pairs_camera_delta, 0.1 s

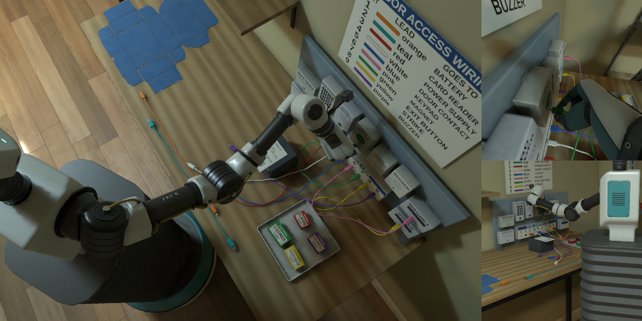R 334 -40 1095, 51 8 86, 40 86 -31, 0, tips 15 36 124, 16 57 126, 6 45 62, -10 43 56, -22 42 51. Base. Camera 1216, -5 -36 -93

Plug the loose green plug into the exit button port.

position x=+5 y=-6 z=+2 rotation rx=+1.1 ry=+0.0 rz=+1.3 thumb thumb_x=+9 thumb_y=+33 thumb_z=-17 index index_x=+7 index_y=-34 index_z=-19 middle middle_x=+0 middle_y=+0 middle_z=+0 ring ring_x=+0 ring_y=+0 ring_z=+0 little little_x=+0 little_y=+0 little_z=+0 | base forward=+0 left=+0 turn_left=+0.0
